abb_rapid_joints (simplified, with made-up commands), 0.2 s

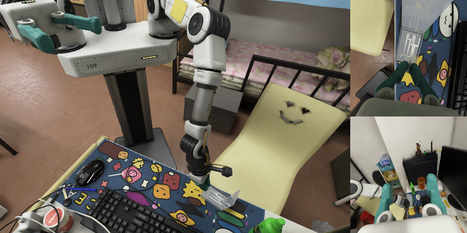R joints 17 -8 8 143 -63 -62 -143, 444 -84 555, 73 67 -7, 68 -73 4, 72. L joints 10 84 23 73 -87 31 -78, 554 158 58, 29 19 -94, 54 -84 0, 3. Torso joints 787. Camera 746 -33 655, -65 25 -72, 34 94 2
T_ROB_R: MoveAbsJ [16.7,-7.6,8.0,143.0,-62.6,-61.5,-143.2], v10, fine, tool0;
T_ROB_R: g_MoveTo 72.0;
T_ROB_L: MoveAbsJ [9.7,84.1,23.4,73.5,-87.1,30.6,-77.6], v10, fine, tool0;
T_ROB_L: g_MoveTo 2.6;
Set_torso [786.5];

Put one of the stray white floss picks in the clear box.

T_ROB_L: MoveAbsJ [11.9,87.3,25.7,68.7,-82.5,31.8,-85.3], v100, fine, tool0;
T_ROB_L: g_MoveTo 0.0;
